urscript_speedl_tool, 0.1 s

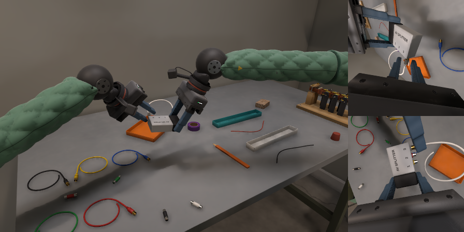R 2 345 661, -49 87 -4, -29 -13 95, 54. L -84 325 679, 54 67 51, -72 68 -12, 26. Camera 1305, 0 44 90, 100 0 0

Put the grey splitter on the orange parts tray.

speedl(in_tool([0.007, -0.001, -0.003, 0.00, 0.00, 0.00]), a=5) # right
rq_move(154) # right
speedl(in_tool([0.000, 0.000, 0.000, 0.00, 0.00, 0.00]), a=5) # left
rq_move(184) # left
